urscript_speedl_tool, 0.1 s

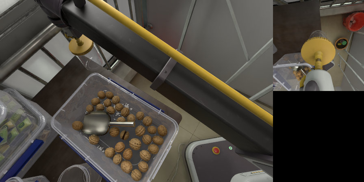R -247 359 355, 0 100 0, 48 0 88, 0. Camera 1279, -10 91 39, 99 10 0

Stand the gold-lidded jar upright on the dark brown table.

speedl(in_tool([0.133, -0.199, -0.007, 0.00, 0.00, 0.00]), a=5)
rq_move(255)
